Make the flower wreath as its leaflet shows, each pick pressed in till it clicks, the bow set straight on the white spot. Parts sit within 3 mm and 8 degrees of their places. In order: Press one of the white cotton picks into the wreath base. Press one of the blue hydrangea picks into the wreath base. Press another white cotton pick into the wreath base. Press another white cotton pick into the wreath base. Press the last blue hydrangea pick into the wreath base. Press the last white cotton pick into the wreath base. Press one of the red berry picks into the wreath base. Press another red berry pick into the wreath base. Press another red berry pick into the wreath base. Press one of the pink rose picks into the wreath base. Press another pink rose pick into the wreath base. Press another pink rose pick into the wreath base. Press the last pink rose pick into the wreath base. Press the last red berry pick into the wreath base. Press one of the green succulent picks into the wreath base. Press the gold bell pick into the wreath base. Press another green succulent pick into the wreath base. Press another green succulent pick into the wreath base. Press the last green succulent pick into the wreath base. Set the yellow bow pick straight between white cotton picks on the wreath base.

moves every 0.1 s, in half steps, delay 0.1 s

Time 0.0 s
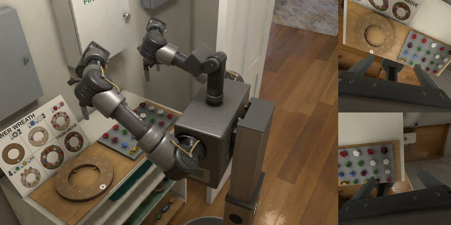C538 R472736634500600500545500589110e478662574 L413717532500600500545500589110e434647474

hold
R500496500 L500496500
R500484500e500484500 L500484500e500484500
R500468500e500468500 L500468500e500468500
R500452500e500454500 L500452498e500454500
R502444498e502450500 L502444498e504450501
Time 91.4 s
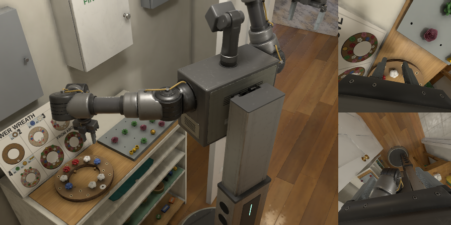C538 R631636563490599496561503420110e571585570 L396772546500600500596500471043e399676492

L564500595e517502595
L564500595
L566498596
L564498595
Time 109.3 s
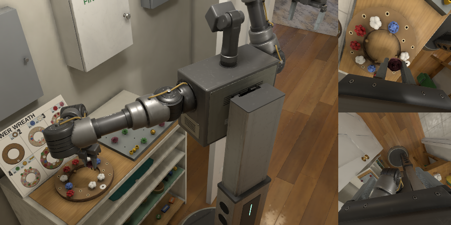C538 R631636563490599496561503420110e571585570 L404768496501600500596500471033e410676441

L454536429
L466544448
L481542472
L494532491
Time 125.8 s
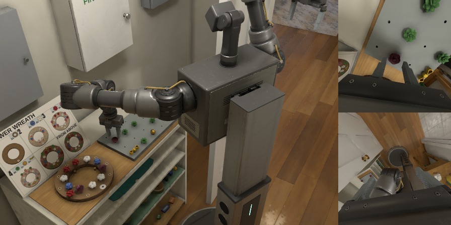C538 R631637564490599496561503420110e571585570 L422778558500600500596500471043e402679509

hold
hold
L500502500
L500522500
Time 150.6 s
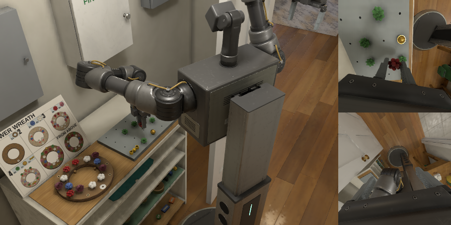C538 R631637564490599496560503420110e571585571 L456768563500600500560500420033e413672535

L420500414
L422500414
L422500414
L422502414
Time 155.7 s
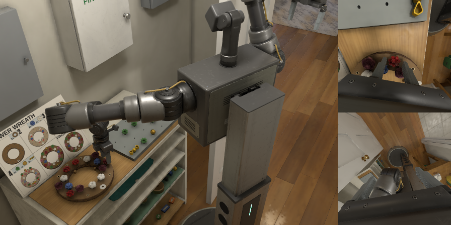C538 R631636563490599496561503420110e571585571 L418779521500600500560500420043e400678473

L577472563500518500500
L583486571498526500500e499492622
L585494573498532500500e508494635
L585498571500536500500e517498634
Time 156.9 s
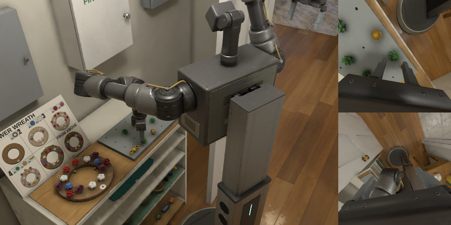C538 R631637564490599496561503420110e571585571 L459777555500600499506499400043e411680531

hold
L500500500
hold
L500502500
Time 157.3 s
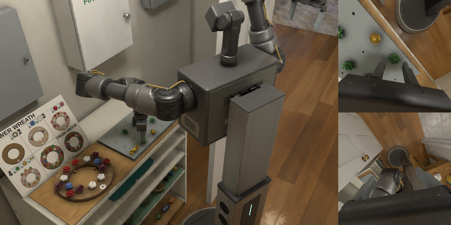C538 R631636563490599496561503420110e571585571 L460778556500600499502499400043e412681532

L500518500
L500538500
L500544500
L498534500
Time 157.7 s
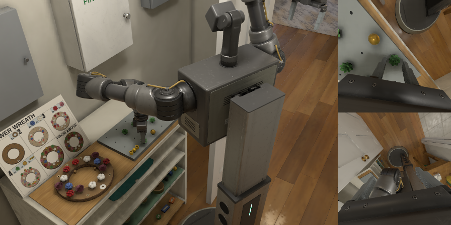C538 R631637563490599496560503420110e571585571 L460782556500600499502499400043e412684532

L500518500
hold
hold
L500498500502500500460
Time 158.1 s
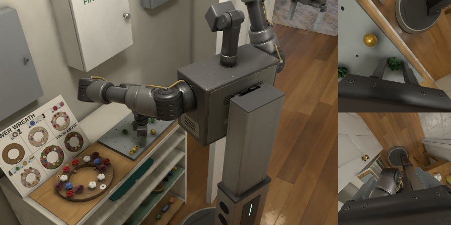C538 R631636563490599496561503420110e571585571 L460787556500600499502499400043e413688532

L498500500502500500460
L498500500500500500460
L500500500500500500490
L500498500500500500490
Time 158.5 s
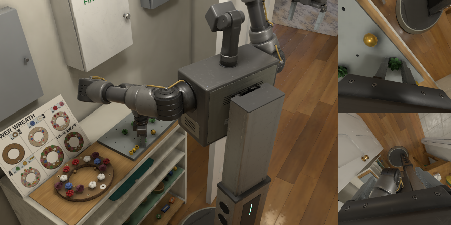C538 R631636563490599496561503420110e571585571 L460786556500600500502500400033e412688531

L500486500500500500490
L500466500
L495444493e491450496
L486428479
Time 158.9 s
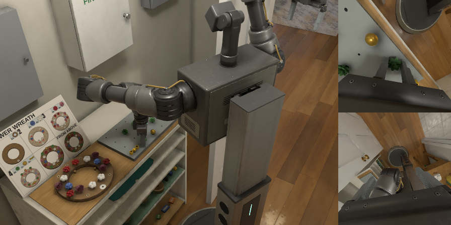C538 R631636563490599496561503420110e571585571 L460783556500600500502500400033e412686531

L469430455
L453442431
L440464414
L434480406
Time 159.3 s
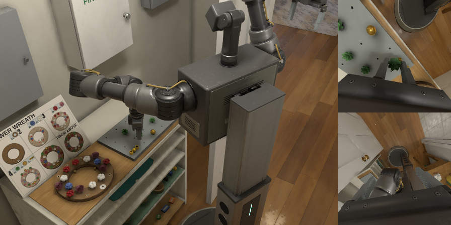C538 R632637564490599496561503420110e571585572 L454770548500600500502500400033e406675522

L434492404
L434498406e476494354
Re498500491 L436500407
L436502407
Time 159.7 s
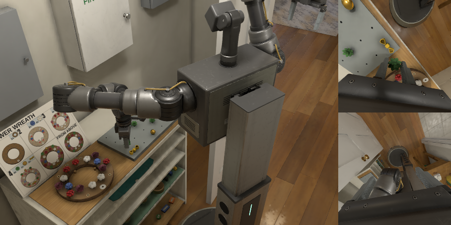C538 R631636563490599496561503420110e571585572 L441768529500600500502500400033e399673494

L438512407
L437522409
L447536423
L459544444
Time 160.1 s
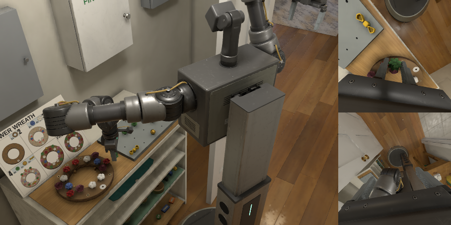C538 R631636563490599496560503420110e571585571 L429770511500600500502500400033e401675463

L478542469
L492532490
L498518500
L500508500
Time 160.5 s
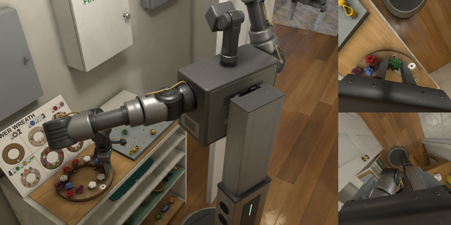C538 R631636563490599496561503420110e571585571 L423778503500600500502500400033e404678454

hold
hold
hold
L502502502
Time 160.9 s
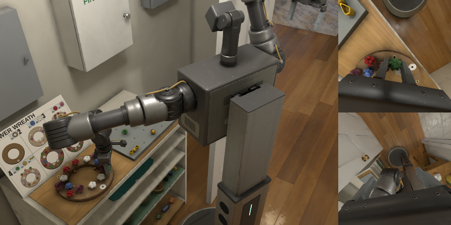C538 R631636563490599496561503420110e571585571 L423779503500600500502500400033e404678454

L502506502
L500510500
L500512500
L500512500
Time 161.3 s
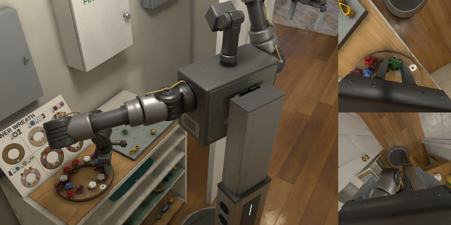C538 R631637563490599496561503420110e571585571 L423780503500600500502500400033e404679455

L502512500
L502512500
L500512500
L500510500
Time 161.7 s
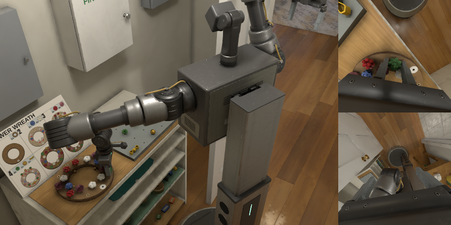C538 R631636563490599496561503420110e571585571 L423783503500600500502500400033e404679456

L500510500
L500512500
L500512500
L500512500
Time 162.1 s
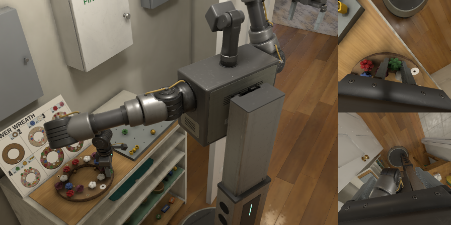C538 R631636563490599496561503420110e571585571 L423785503500600500502500400033e404680457

hold
L500500500
hold
hold
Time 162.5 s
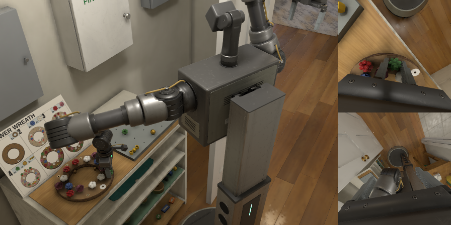C538 R631637563490599496561503420110e571585571 L423786503500600500502500400033e404681457

hold
hold
hold
L500500500500500500514
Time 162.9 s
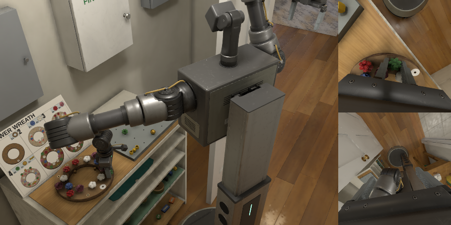C538 R631636563490599496561503420110e571585571 L423786503500600500502500400033e404681457

L500500500500500500509
hold
hold
hold
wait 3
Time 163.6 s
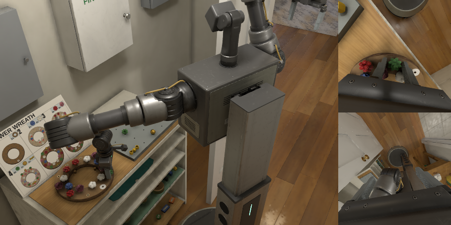C538 R631636563490599496561503420110e571585571 L423786503500600500502500400042e404681457

hold
L502488500
L502470500
L508452512500504500500
L517440526500508500500
L536446553500514500500
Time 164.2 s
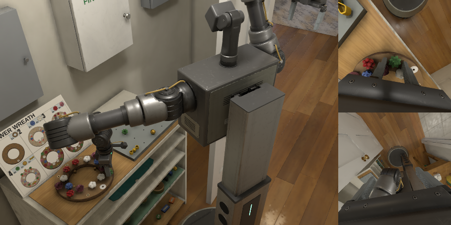C538 R631636563490599496561503420110e571585571 L424781503500600500501500400042e404679455

L552462574498518500495
L564480593498522500500e473494648
L567492598498522500500e482496662
L567498598500522500500e497498661
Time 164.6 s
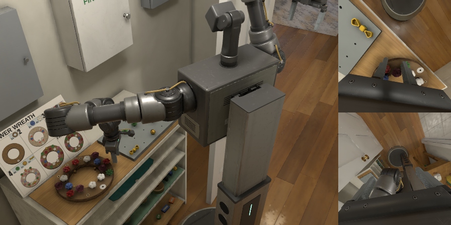C538 R631636563490599496561503420110e571585571 L433772517500600500490500401037e400677473

L568500596500522498500
L570498596500522498500
L570500596500522500500
L568500596500522500500
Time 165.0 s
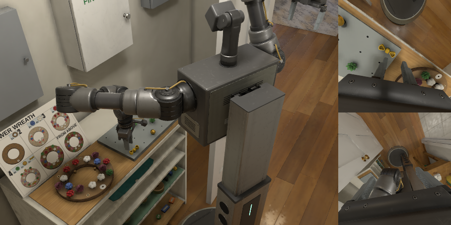C538 R631636563490599496560503420110e571585572 L446772536500600500475500403037e401677505

L568500596500522500500e547498624
L568502596500522498500e556498614
L568506596502522500500
L561514587502522500500
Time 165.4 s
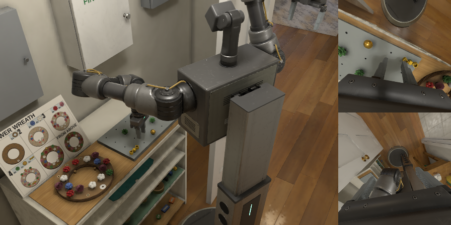C538 R631637564490599496561503420110e571585571 L459772555500600499460499408037e411678531

L552520572500522500500
L534524550500520498500
L520522531502516498500
L508518512502512500500
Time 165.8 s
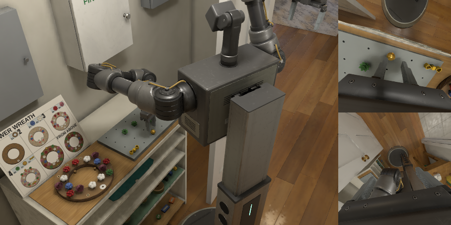C538 R631637564490599496560503420110e571585572 L470776570500600499447499415037e421681546

hold
hold
hold
L502502502
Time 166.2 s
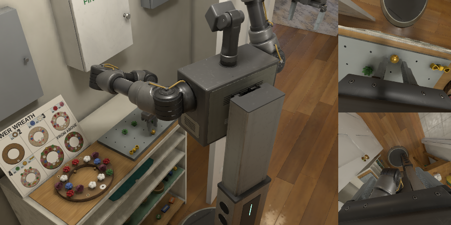C538 R631636563490599496561503420110e571585572 L471778572500600500443500418037e423683547

L500522500
L500542500
L498542498
L500530500
